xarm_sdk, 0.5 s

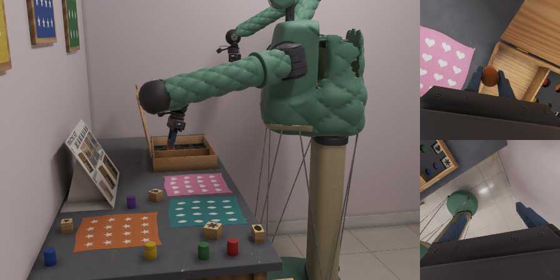R 322 -586 393, 0 0 -100, 0 -100 0, 110. L 586 34 133, 24 11 -96, 40 -92 -1, 32. Base. Camera 223 1930 635, 9 -97 -24, -100 -9 -1
right.set_servo_cartesian([321.7, -586.4, 392.7, -179.9, 0.1, 0.0])
right.set_gripper_position(850)
left.set_servo_cartesian([585.8, 34.4, 132.8, -179.4, -15.3, 23.6])
left.set_gripper_position(250)
base.move(0.0, 0.0, 0.0)

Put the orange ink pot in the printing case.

right.set_servo_cartesian([321.9, -587.1, 392.3, -179.9, 0.0, 0.0])
left.set_servo_cartesian([613.4, -85.4, 128.1, -179.7, -15.4, 19.2])
left.set_gripper_position(173)
base.move(0.1, 0.2, 0.0)
